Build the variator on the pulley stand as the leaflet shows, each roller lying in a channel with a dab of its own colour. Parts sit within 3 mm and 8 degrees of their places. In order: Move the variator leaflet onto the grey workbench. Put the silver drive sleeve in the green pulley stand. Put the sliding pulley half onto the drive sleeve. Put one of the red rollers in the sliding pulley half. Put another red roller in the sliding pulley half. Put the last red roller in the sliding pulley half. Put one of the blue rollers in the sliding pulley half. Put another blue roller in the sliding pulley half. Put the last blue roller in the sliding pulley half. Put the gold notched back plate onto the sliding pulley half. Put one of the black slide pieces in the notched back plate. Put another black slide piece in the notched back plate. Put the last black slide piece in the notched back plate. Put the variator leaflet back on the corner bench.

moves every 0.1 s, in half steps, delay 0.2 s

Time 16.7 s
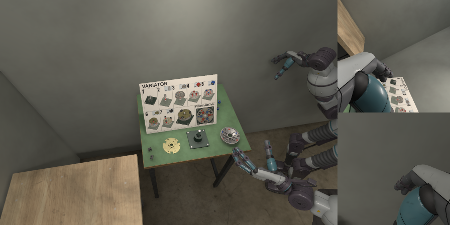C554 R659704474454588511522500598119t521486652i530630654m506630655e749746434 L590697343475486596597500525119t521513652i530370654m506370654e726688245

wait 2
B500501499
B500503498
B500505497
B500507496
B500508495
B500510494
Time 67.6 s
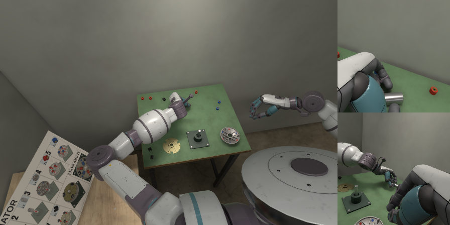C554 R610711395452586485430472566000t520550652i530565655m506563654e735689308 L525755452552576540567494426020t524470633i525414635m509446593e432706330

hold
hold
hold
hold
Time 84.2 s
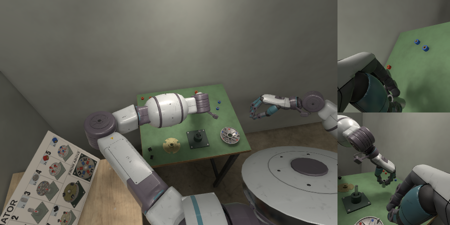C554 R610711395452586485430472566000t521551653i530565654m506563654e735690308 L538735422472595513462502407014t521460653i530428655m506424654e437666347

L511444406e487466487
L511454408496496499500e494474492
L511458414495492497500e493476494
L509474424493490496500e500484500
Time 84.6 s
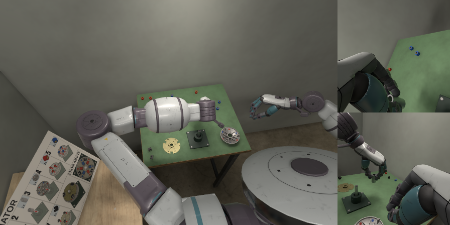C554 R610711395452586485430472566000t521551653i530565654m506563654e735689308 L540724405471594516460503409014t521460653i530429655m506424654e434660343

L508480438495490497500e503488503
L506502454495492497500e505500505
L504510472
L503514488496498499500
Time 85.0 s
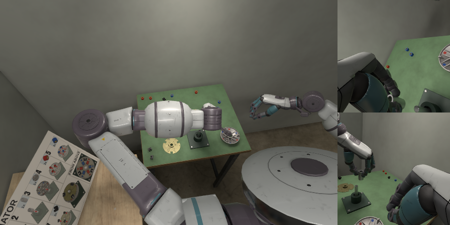C554 R610711395452586485430472566000t521551653i530565654m506563654e735690308 L542717389473596512465501406014t521460653i530429655m506424654e433657342

L501504496
hold
hold
hold
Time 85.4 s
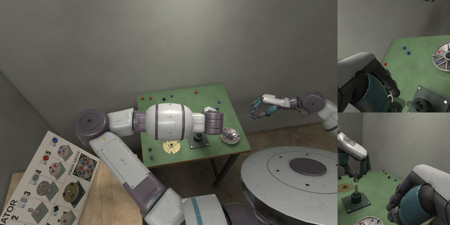C554 R610711395452586485430472566000t521551653i530565654m506563654e735690308 L543719385474596509467500406014t521460653i530429655m506424654e433658343

L502504500501500496500
L504510501499500494500
L502514500500500492500
L500514500
L500514500501500496500
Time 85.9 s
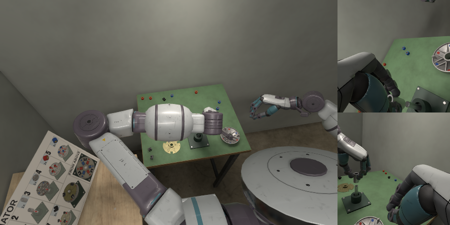C554 R610711395452586485430472566000t521551653i530565654m506563654e735690308 L543720385476597509467501406014t521460653i530429655m506424654e433659342

L502510500
L502506500
hold
hold
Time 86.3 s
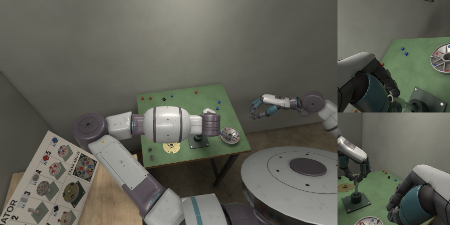C554 R610711395452586485430472566000t521551653i530565654m506563654e735690308 L544723385479597509467502406014t521460653i530429655m506424654e431662341

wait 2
L500502500
L500504500
L498508500
L500510500
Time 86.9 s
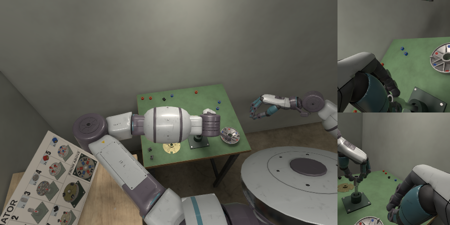C554 R610711395452586485430472566000t521551653i530565654m506563654e735690308 L544723385479597510467502406014t521460653i530429655m506424654e431662341

L500512500
L500512500
L500512500
L500510500
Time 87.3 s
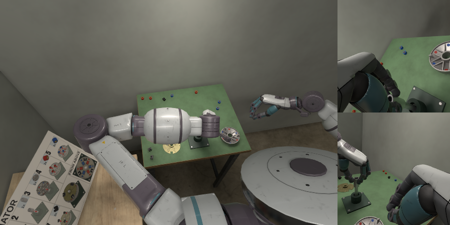C554 R610711395452586485430472566000t521551653i530565654m506563654e735690308 L544725385479597510467502406014t521460653i530429655m506424654e431664341

L500510500e502498500
L500510500
L500510500
L500512498
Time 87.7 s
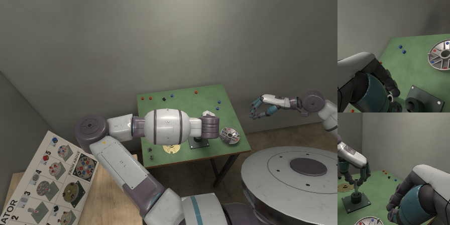C554 R610711395452586485430472566000t521551653i530565654m506563654e735690308 L544728385479597510467502406014t521460653i530429655m506424654e431665341

L500512500
L500512500
L500512500
L500510500
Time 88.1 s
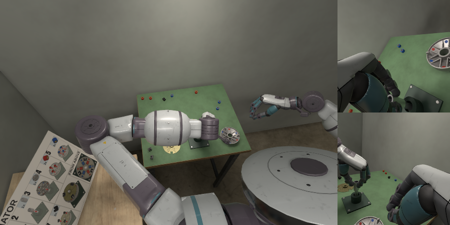C554 R610711395452586485430472566000t521551653i530565654m506563654e735690308 L544730385479597510467502406014t521460653i530429655m506424654e432666341

L500510500
L500510500
L500512500
L500512500
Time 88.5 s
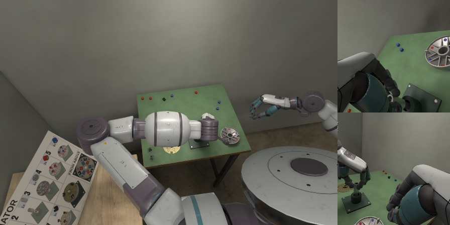C554 R610711395452586485430472566000t521551653i530565654m506563654e735690308 L544732385479597510467502406014t521460653i530429655m506424654e432667341

L500512500
L500510500
L500510500
L500510500
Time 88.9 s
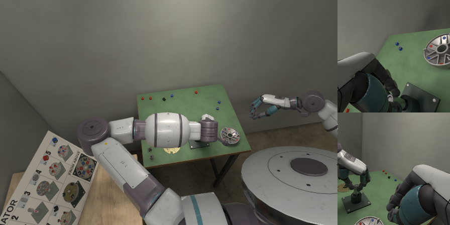C554 R610711395452586485430472566000t521551653i530565654m506563654e735690308 L544735385479597510467502406014t521460653i530429655m506424654e432669341

L500512500
L500510500
L500510500
L500510500e500502500
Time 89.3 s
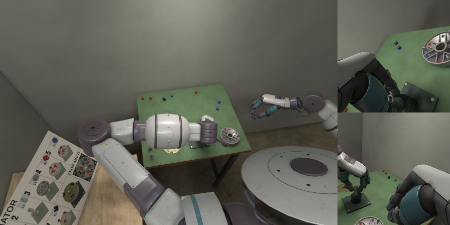C554 R610711395452586485430472566000t521551653i530565654m506563654e735690308 L544737385479597510467502406014t521460653i530429655m506424654e432671341

L500512500e500502500
L500512500i499506498m500505497e500504500
L500512498e500506500
L500510498e500504500
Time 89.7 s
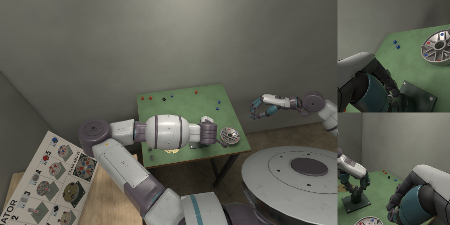C554 R610711395452586485430472566000t521551653i530565654m506563654e735689308 L544739385479597510467502406014t521460653i530429655m506424654e432671341

L500504500
hold
L500500500
hold
hold
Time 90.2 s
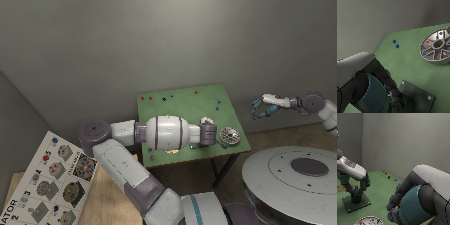C554 R610711395452586485430472566000t521551653i530565654m506563654e735689308 L544740385479597510467502406014t521460653i529429655m506424653e432672341

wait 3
Lt500494498i500503499m500503499
Lt500499500i500501500m500501500
Lt500501500i500499500m500499500
hold
Lt500501500i500499500m500499500
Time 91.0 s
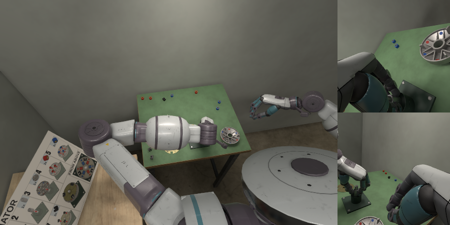C554 R610711395452586485430472566000t521551653i530565654m506563654e735689308 L544740385479597510467502406015t521461653i530428655m505424654e432672341

Li500498500m500499500
Lt500504500i500495500m500495500
Lt501507499i500487499m500490500
Lt501509500i500486500m500488501
Lt500508500i500488500m500491501
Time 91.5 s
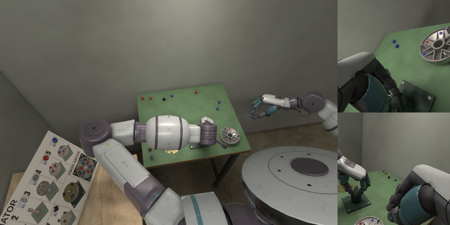C554 R610711395452586485430472566000t521551653i530565654m506563654e735689308 L544740385479597510467502406022t521464654i530424655m505420654e432672341

Lt500505500i500494500
Li500498500m500499500
Lm500501500
hold
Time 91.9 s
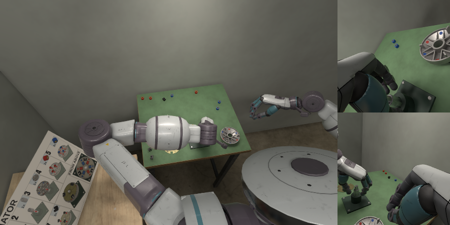C554 R610711395452586485430472566000t521551653i530565654m506563654e735689308 L544740385479597510467502406043t521473653i530411655m505409655e432672341

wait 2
L500498500
L500492500
L500482500
L500472500
L500462500
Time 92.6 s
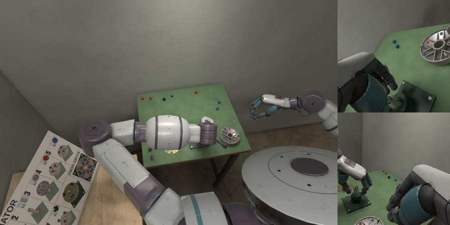C554 R610711395452586485430472566000t521551653i530565654m506563654e735689308 L544739385479597510467502406042t521473653i530411655m505410655e432672341

L500452500
L500456500
L500476500
L500494500
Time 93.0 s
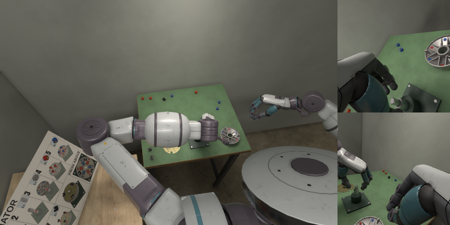C554 R610711395452586485430472566000t521551653i530565654m506563654e735689308 L544731385479597510467502406042t521473653i530411655m505410655e432668341

hold
L500500500
L500498500t500502500i500499500m500499500
L508490500498500498500t500505500i500495500m500495500e505488505
L520482503495502493500t500508500i500492500m500492500
L541492507491504488500t500510500i500490500m500490500
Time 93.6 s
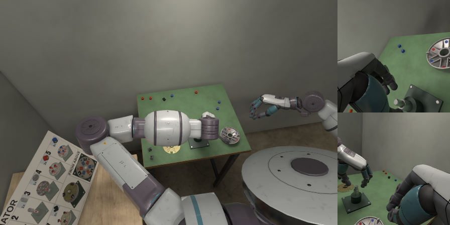C554 R610711395452586485430472566000t521551653i530565654m506563654e735689308 L544729385479597510467502406043t521473653i530411655m505410655e431667341

L559510509488508483500t500511500i500489500m500489500
L576524509485512478500t500512500i500489500m500489500e525530524
L586526509485516474500t500512500i500489500m500489500e526536522
L593524507484516470500t500512500i500489500m500489500e530536523
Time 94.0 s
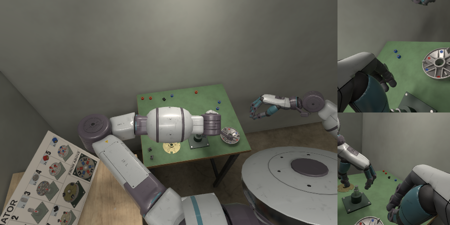C554 R610711395452586485430472566000t521551653i530565654m506563654e735689308 L551728386486599505464499407064t521484653i530400655m505400655e434667344

L593520505486516470500t500512500i500489500m501489500
L589518504488516473500t500512500i500489500m501489500
L583516505489516475500t500511500i500489500m500489500
L569518503493512478500t501510499i500490500m500489500e526538514
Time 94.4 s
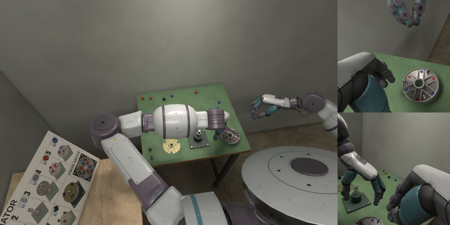C554 R610711395452586485430473566000t521551653i530565654m506563654e735689308 L570733387504600494454497411093t521498653i530386655m505386655e441674349

L554522504494510482500t501508499i500493499m500491500e520530511
L536526504497506487500i500496499
L519528504
L505518503501502496500
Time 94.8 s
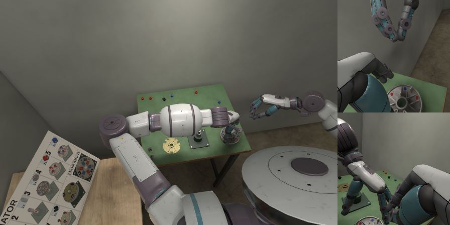C554 R610711395452586485430472566000t521551653i530565654m506563654e735689308 L585737388517598487446499416119t521512652i530373654m506372655e447681353

hold
L500502500
hold
hold
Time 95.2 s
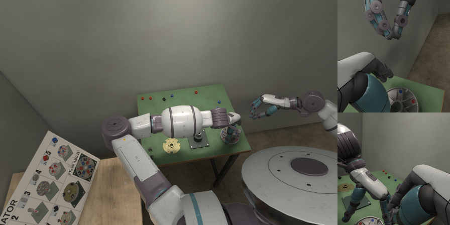C554 R610711395452586485430472566000t521551653i530565654m506563654e735689308 L588740388520597486444500417119t522514652i530371654m506370655e448684353

L498510502
L498520502
L498528502498498500500
L499528504
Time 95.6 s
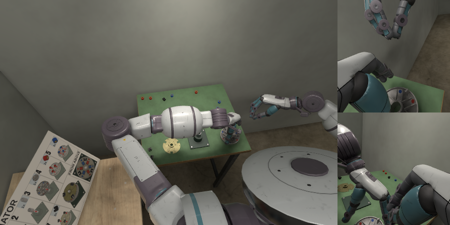C554 R610711395452586485430472566000t521551653i530565654m506563654e735689308 L588741388520597487444500417119t522514652i530371654m506370655e448685353

L499528504500500498500
L500526500500500498500
L498522500
L500518500e500504498
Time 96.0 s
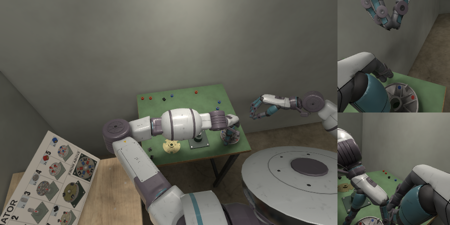C554 R610711395452586485430472566000t521551653i530565654m506563654e735689308 L587747389521597486444500417119t522514652i530371654m506370655e448689352

L500514500
L500510500
L500506500
hold
